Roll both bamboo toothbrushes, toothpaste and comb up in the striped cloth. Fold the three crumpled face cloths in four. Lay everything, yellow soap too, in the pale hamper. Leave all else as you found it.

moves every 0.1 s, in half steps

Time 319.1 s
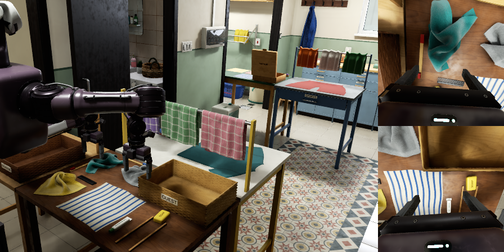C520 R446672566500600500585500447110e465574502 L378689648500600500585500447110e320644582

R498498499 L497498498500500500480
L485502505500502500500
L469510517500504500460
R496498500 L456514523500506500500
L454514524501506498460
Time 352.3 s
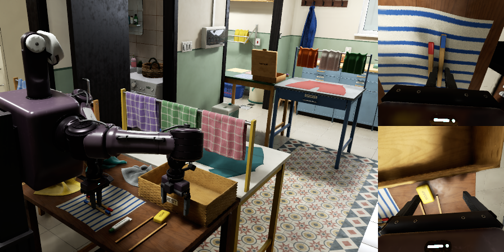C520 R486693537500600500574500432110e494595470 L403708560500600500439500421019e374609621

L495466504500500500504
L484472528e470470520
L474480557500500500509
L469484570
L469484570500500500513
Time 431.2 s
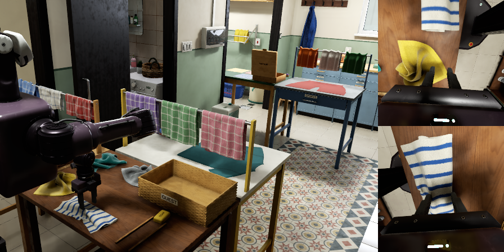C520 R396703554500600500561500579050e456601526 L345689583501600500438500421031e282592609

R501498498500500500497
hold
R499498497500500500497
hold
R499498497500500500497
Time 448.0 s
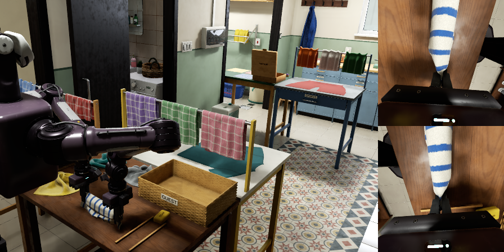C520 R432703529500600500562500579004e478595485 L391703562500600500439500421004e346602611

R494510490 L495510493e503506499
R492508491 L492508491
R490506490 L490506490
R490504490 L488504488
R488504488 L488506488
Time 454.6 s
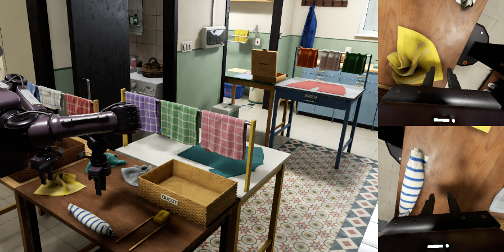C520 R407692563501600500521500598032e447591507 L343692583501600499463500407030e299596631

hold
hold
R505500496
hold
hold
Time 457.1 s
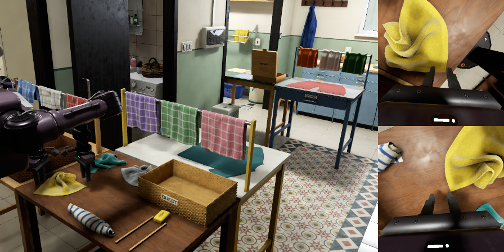C520 R382696597500600499432500574032e423591544 L333698589500600500486500401030e283600633

R475512527502476501500 L488510505500494500500
R480522518502482501500 L490514501499496502500
R482526515500484500500 L493516500500496500500
R480526514500484500500 L493516500
R479524516502486501500 L490516501500498500500
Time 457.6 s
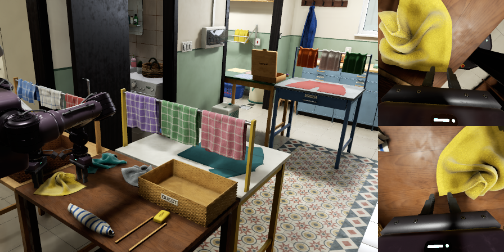C520 R376702602500600499420500560032e415594551 L330703590500600500489500401030e279602633

R482522515503488499500 L490516501502498501500
R490514506501492498500 L496510500502498501500
R497504498 L499502497
hold
hold
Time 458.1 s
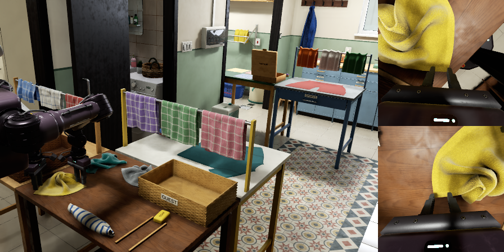C520 R374705604500600500417500556032e412596553 L329705591500600500491500400030e279603633

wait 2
L502498497
R502498497
L502498497
R502498497 L502498497
hold
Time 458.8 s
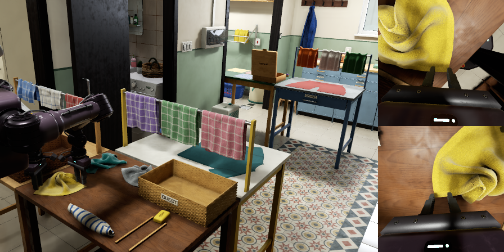C520 R374705604500600500418500557032e412596553 L330704590500600500491500400030e279603633

hold
R499504497 L499506497e503496502
R499510497 L499512497
R499514497 L501514498
R501514498 L501514498
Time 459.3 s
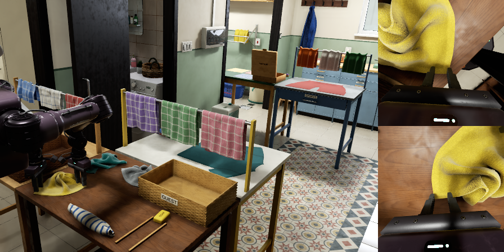C520 R374707604500600500418500557032e411597553 L330707590500600500491500400030e280604633

R501514498 L499514497
R500512496 L499512497
R500506496 L499506497
L499502497
R501498498500500500497
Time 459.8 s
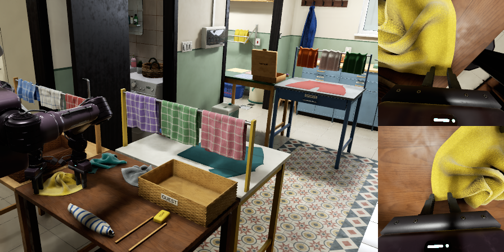C520 R374709604500600500418500557032e411599554 L329710590500600500491500400030e281605633

R501498498500500500508
L501498498
hold
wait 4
R499500497
R499502497 L499500497
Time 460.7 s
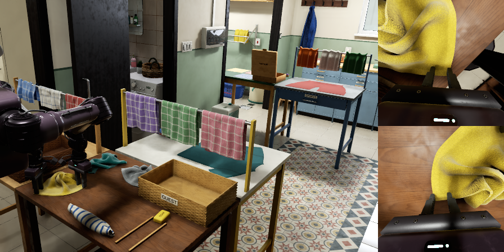C520 R374709604500600500418500557030e411599554 L329710591500600500491500400030e281605633

R499504497 L499502497
R499504497
R499504497
L501502498
R499504497
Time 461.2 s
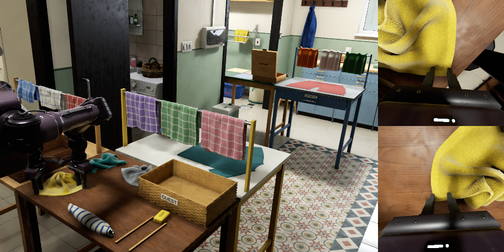C520 R374710604500600500418500557030e411600554 L329710591500600500491500400030e281606633

hold
R500502496500500500495 L501500498500500500495
hold
R501504498 L501502498
hold
R500504496
hold
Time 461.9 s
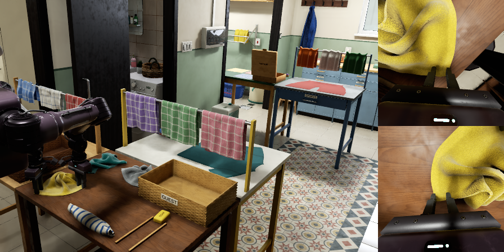C520 R374710604500600500418500557025e410600554 L329710591500600500490500400025e281606633

R500504496500500500495 L499502497500500500495
hold
hold
hold
R502504497500500500494 L499502497500500500494
hold
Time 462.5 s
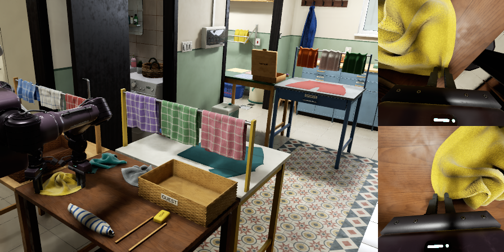C520 R374710604500600500418500557015e411600554 L329710591500600500490500400015e280606633

hold
hold
R503504495500500500494 L499504497500498500495
hold
R500506496 L499502497
hold
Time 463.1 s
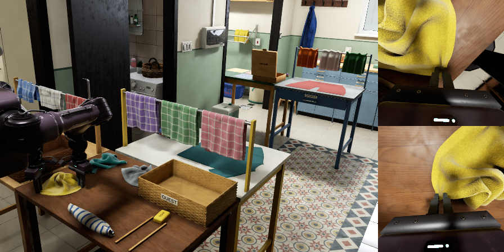C520 R374710604500600501418500557009e411600554 L329710590500600501491501400010e280606633

R500504496498500499497 L501502498499500502497
hold
R500506496500500500503 L499502497500500500500
hold
R500504496500500500497 L501504498500500500497
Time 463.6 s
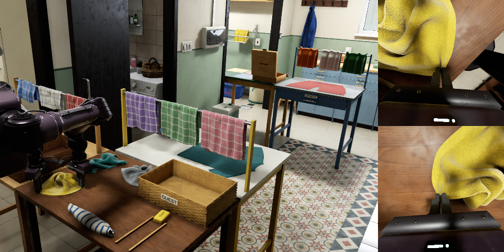C520 R374710604500600500418500557006e411600554 L329710590500600500491500400004e280606633

hold
R500506496500500500497 L499502497
hold
hold
hold
R502504497500500500497
hold
hold
R502506497
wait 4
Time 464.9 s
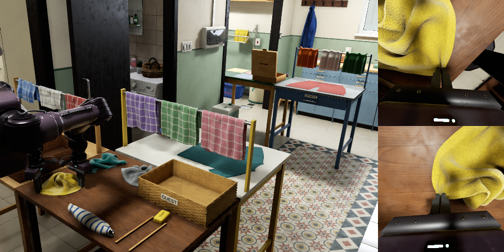C520 R374710604500600500417499556003e411600554 L329710590500600500491500400004e280606633

R501494494 L501492498
R501484494 L500482500
R500478496 L500476500
R501474494500502500500 L499474497500502500500
R503474490500514500500 L502474501500506500500
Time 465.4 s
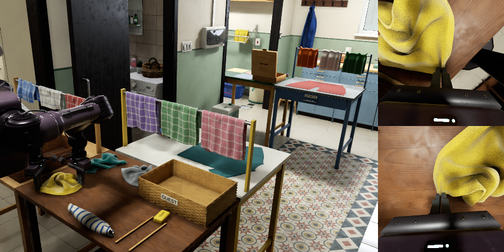C520 R374707604500600500418500557003e412597553 L329706591500600500491500400004e279603633

R506476485498526499500 L505476507500510500500
R507476483498532499500 L505478512500510500500
R505476484500532500500 L505476512500510500500
R507476483500532500500 L503476511502512501500
R507476483500534500500 L503476511502512501500
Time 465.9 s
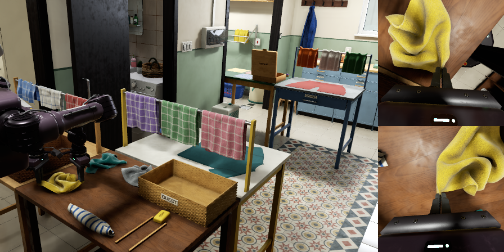C520 R376700600500600500437500578003e417596549 L330699594500600500481500402004e277599633

R507478483500534500500 L504478509500512500500
R506478482500532500500 L504478509500512500500
R505478484500532500500 L503478511500512500500
R506476485500532500500 L503476511500512500500
R507476483500532500500 L504476509500512500500
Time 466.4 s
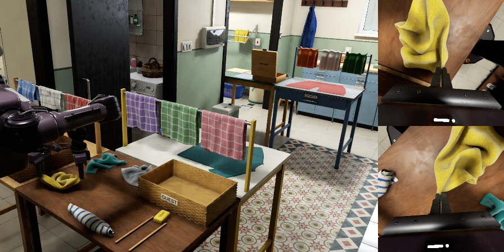C520 R377694597500600500461500592003e422595545 L331694598500600500471500404004e274595633

R507478483500532500500e512490488 L506476510500512500500e498482499
R506478482499532502500e509480489 L506478513500512500500e498478499
R505478480499532502500e508474491 L508478514500512500500e497484498
R504478477500534500500e509480489 L510478515500512500500
R504478477500534500500e510480487 L510478515502512501500
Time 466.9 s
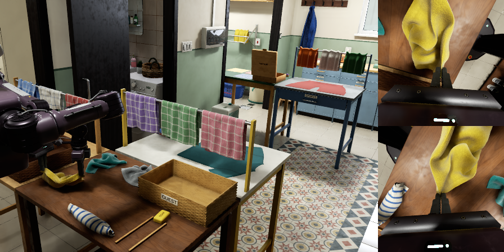C520 R379688592500600500491500600002e426590542 L333688602500600499461499408004e272591632

R504478477500532500500e507476488 L508478514502512501500
R504478477500532500500e507482488 L510478515500512500500
R504480477500534500500e510492487 L509478517500512500500
R505478480500532500500e507484488 L509478517500512500500
R506478478500532500500e505474487 L508478514500512500500e501480498
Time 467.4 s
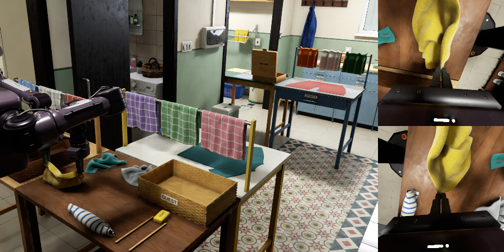C520 R380682586500600500526500597002e428584538 L336681607500600500450500413004e272588632

R504478477499534502500e509480484 L508478514500512500500e505472496
R504480477499534502500e510490483 L510478515501512498500e505476496
R506478478500532500500e507484483 L510480515500512500500
R504478477500532500500e501474487 L508478514500512500500
R503480479500530500500 L508478514502512501500e508482498
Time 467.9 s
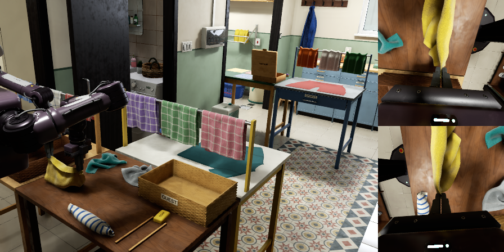C520 R382676581499600500555501584002e430578533 L338675612500600499441499420004e271582631

R503488488500518500500 L505486507e507484500
R501496494 L503496499500502500500e503492499
hold
hold
L499496497
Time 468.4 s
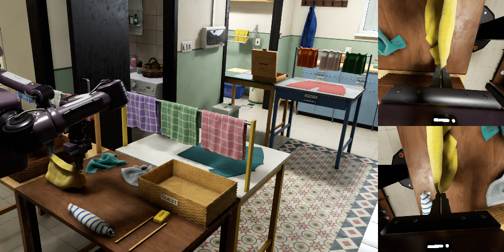C520 R382674579499600500561501579002e431577531 L339674613500600500438499421004e272580630

R501492498500502500500e499492502 L499490497e502494501
R501478498e499480502 L499480497e502482501
R499466497e499468502 L499468497e502468501
R499456497e500462500 L499456497e502460501
R500450496e500458500 L500448496e500458500
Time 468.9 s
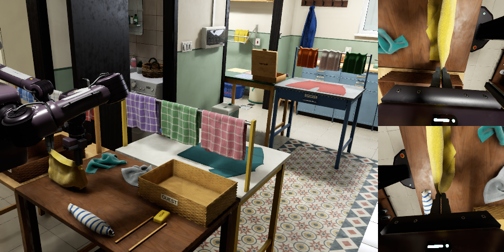C520 R382667579499600500562501579002e431570531 L339667613500600500438500421004e272573630

R500452496e500458500 L500450496e502458501
R499458497e499460502 L499456497e504458500
R499460497e499462502 L501460498e504460500
R499460497e499464502 L501462498e504462500
R499460497e499464502 L499460497e502462501
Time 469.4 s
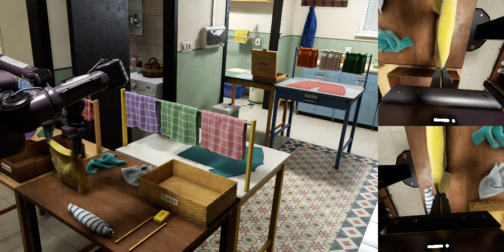C520 R382655579499600500562501579002e431559531 L339655613500600500438500421004e272562630

R499462497e499464502 L499460497e502462501
R499464497e499464502 L499462497e503464502
R501460498e499464502 L500462496e503462502
R502460497e499464502 L500462496e503462502
R500464496e501464503 L499464497e503462502
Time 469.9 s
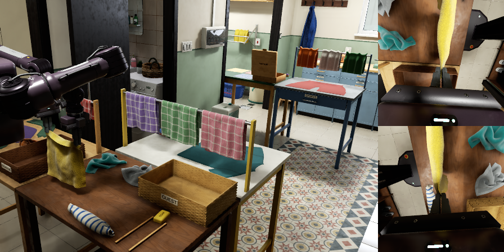C520 R382644579499600500562501579002e431548531 L339644613500600500438500421004e272551630

R499472497e499466506 L499470497e505464503
R499484497 L501482498e505480503
Le503496502
hold
hold
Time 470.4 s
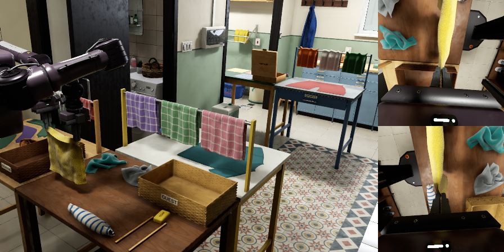C520 R382641579499600500562501579002e431543532 L339640613500600500438500421004e272547630

hold
hold
hold
hold
hold
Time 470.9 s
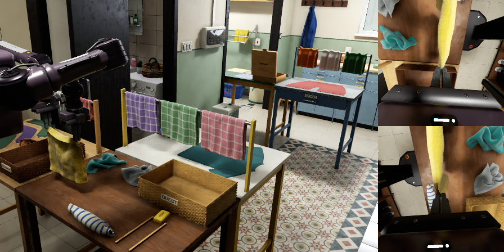C520 R382641579499600500562501579002e431543532 L339640613500600500438500421004e272547630

hold
hold
hold
hold
hold
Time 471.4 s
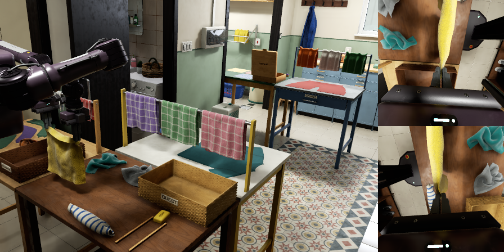C520 R382641579499600500562501579002e431543532 L339640613500600500438500421004e272547630

hold
hold
hold
hold
hold
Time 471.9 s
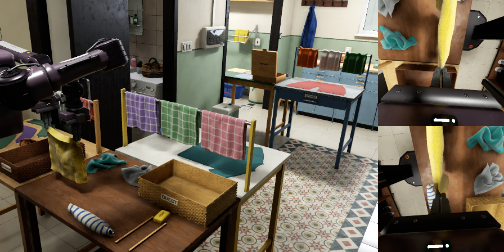C520 R382641579499600500562501579002e431543532 L339640613500600500438500421004e272546630

hold
hold
hold
hold
hold
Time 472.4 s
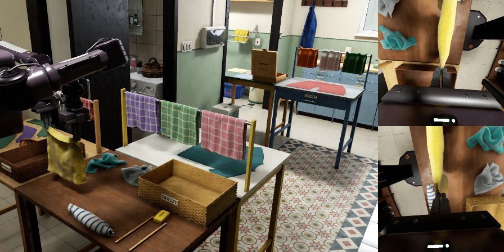C520 R382641579499600500562501579002e431543532 L339640613500600500438500421004e272546630

hold
hold
hold
hold
hold
